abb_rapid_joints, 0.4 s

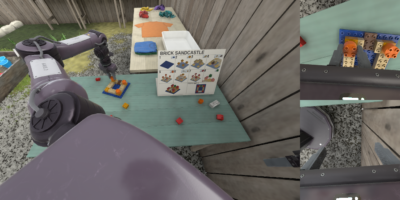R joints 151 54 -142 122 -75 28 101, 403 -280 223, 0 0 -100, 70 -71 0, 110. L joints 106 84 -121 67 -77 7 -86, 376 641 55, 0 0 -100, 36 -93 0, 30. Torso joints 637. Base. Head 39 55. Camera 110 47 596, 44 36 -83, 63 -78 0
T_ROB_R: MoveAbsJ [151.5,54.2,-142.2,121.9,-75.2,27.9,101.1], vmax, fine, tool0;
T_ROB_R: g_MoveTo 110.0;
T_ROB_L: MoveAbsJ [106.5,84.3,-121.0,66.8,-76.9,7.1,-85.9], vmax, fine, tool0;
T_ROB_L: g_MoveTo 30.2;
Set_torso [636.6];
Set_base [0.0,0.0,0.0];
Set_head [39.2,55.4];

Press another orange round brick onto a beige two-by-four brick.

T_ROB_L: MoveAbsJ [106.5,84.3,-120.8,67.2,-77.0,6.9,-85.6], vmax, fine, tool0;
T_ROB_L: g_MoveTo 0.3;
Set_base [-0.1,0.0,0.0];
Set_head [39.1,55.4];
